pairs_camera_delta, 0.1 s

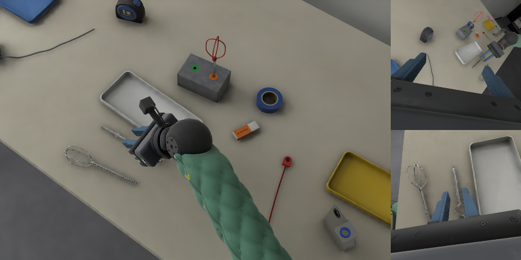R -138 17 1149, -61 -2 79, 55 -74 40, 25. L -416 -340 1085, 84 34 42, 8 70 -71, 110. Camera 1070, 1 -47 -88

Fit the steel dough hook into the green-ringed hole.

R: position x=-9 y=-1 z=+16 grip=-7 | L: position x=+0 y=+0 z=+0 rotation rx=+0.1 ry=+0.0 rz=+0.0
